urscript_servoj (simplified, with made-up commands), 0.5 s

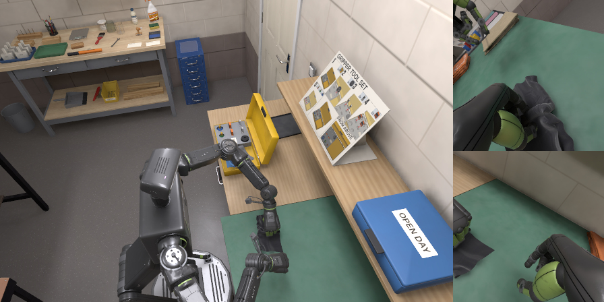R joints 80 70 -87 129 54 -61 72, 440 -214 129, 0 21 -98, 100 1 0, 11, tips 15 28 124, 15 65 125, 6 43 74, -10 40 66, -21 39 60. L joints 83 22 -106 81 115 -44 -53, 467 -9 13, 1 2 -100, 13 99 2, 0, tips 16 -37 122, 17 -58 122, 7 -43 71, -10 -41 62, -21 -39 56. Torso joints 395. Base. Camera 207 -699 1397, 8 68 -73, 98 -18 -6
right: servoj([1.4008, 1.2145, -1.5119, 2.2530, 0.9397, -1.0678, 1.2497])
right: rq_move(226)
right: set_thumb([0.015, 0.028, 0.124])
right: set_index([0.015, 0.065, 0.125])
right: set_middle([0.006, 0.043, 0.074])
right: set_ring([-0.010, 0.040, 0.066])
right: set_little([-0.021, 0.039, 0.060])
left: servoj([1.4466, 0.3872, -1.8509, 1.4202, 2.0108, -0.7683, -0.9301])
left: rq_move(255)
left: set_thumb([0.016, -0.037, 0.122])
left: set_index([0.017, -0.058, 0.122])
left: set_middle([0.007, -0.043, 0.071])
left: set_ring([-0.010, -0.041, 0.062])
left: set_little([-0.021, -0.039, 0.056])
set_torso([0.395])
set_base([0.000, 0.000, 0.0000])

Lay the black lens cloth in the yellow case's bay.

right: servoj([1.4036, 1.2148, -1.5103, 2.2537, 0.9435, -1.0698, 1.2480])
left: servoj([1.4484, 0.3737, -1.8533, 1.4179, 2.0059, -0.7661, -0.9165])
left: set_thumb([0.017, -0.046, 0.120])
left: set_index([0.017, -0.051, 0.121])
left: set_middle([0.007, -0.043, 0.064])
left: set_ring([-0.010, -0.041, 0.058])
left: set_little([-0.021, -0.040, 0.053])
set_base([0.000, 0.000, 0.0001])
